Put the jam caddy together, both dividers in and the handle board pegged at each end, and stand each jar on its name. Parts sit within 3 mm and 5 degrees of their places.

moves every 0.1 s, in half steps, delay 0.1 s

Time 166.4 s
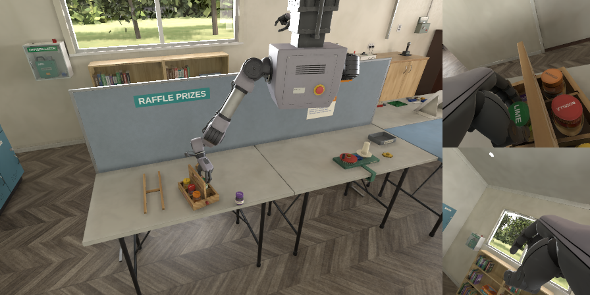C530 R590536699431561538457422546015t515525624i522568626m505543574r489540566l473538559e629596630 L466733553486598486431500572037t515480624i523428625m505428625r488457555l472460551e488639525

L500510500
hold
hold
hold
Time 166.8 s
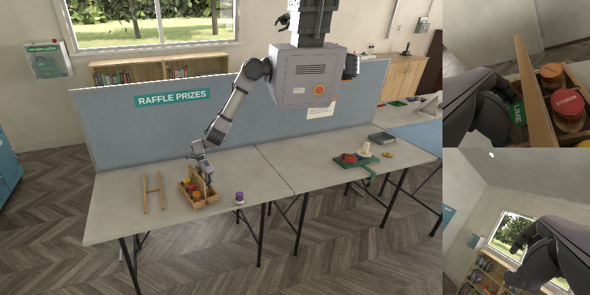C530 R590536699430561538457422546015t515525624i522568626m505543574r489540566l473538559e629596630 L466735553485598486431500572037t515480624i523428625m505428625r488457555l472460551e489640526

L500498500
L499496499
L497496497
L497498497
L499502499
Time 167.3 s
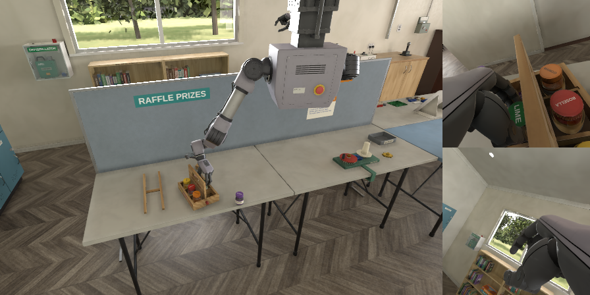C530 R590536699430561538457422546015t515525624i522568626m505543574r489540566l473538559e629596630 L466735553485598486431500572037t515480624i523428625m505428625r488457555l472460551e489640525

L500504500
hold
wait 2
Lt500491498i500505499m500504499
Lt500499500i500500501m500501500
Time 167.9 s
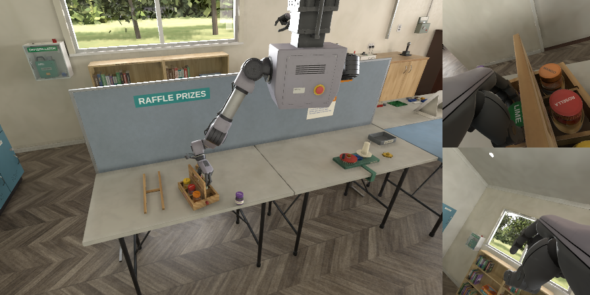C530 R590536699430561538457422546015t515525624i522568626m505543574r489540566l473538559e629596630 L466735553485598486431500572037t515480624i523428625m505428625r488457555l472460551e489640525

Lt500501500i500499500m500499500
hold
Lt501500500i500499500m500499500
Lt500501500i500498500m500498500
Lt500504500i501495500m500495500r500500501
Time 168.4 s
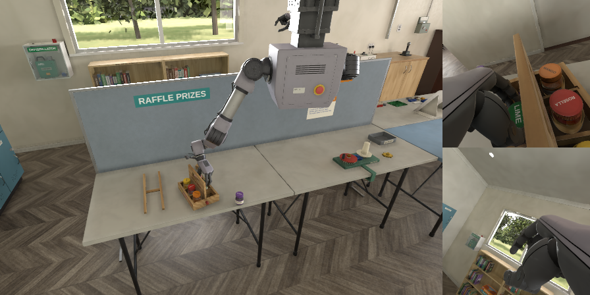C530 R590536699430561538457422546015t515525624i522568626m505543574r489540566l473538559e629596630 L466735553485598486431500572041t515483624i523426626m505427625r488457555l472460551e489640525

Lt500508500i501492500m500492500r500502505l500501504
Li501492500m500492500r500503506
Lt500504500r500502507l500501505
Lt500501500r500501505l500501504
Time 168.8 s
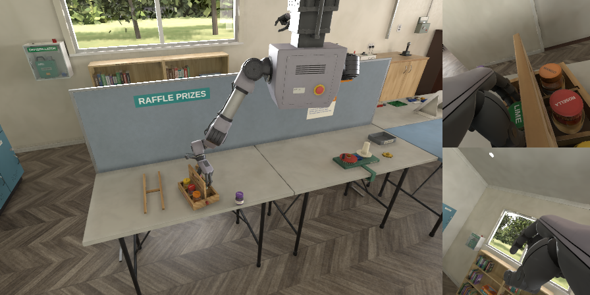C530 R590536699430561538457422546015t515525624i522568626m505543574r489540566l473538559e629596630 L466736553485598486431500572057t515490624i524418626m505418625r489460561l473461555e489640525

Lr500500504l500501504
L500492500
L500476500
L500460500r500500501
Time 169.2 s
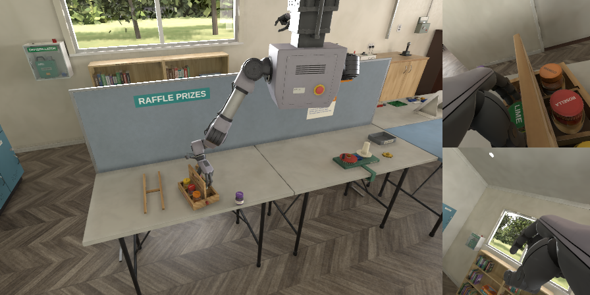C530 R590536699431561538457422546015t515525624i522568626m505543574r489540566l473538559e629596630 L466734553485598486431500572058t515490624i524417626m505417625r489460565l473462559e488639524

L504448504
L527450497499494499500
L557464482499484499500
L585482464500476500500
